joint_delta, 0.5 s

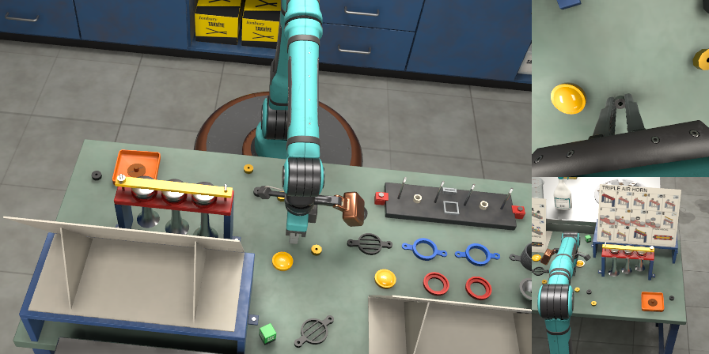R joints 0 3 110 0 67 -85, 657 -2 14, 0 0 -100, -100 9 0, 16. Camera 1609 -147 1374, -64 4 -77, 0 100 5

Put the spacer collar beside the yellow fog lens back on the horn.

R510479423500598489494
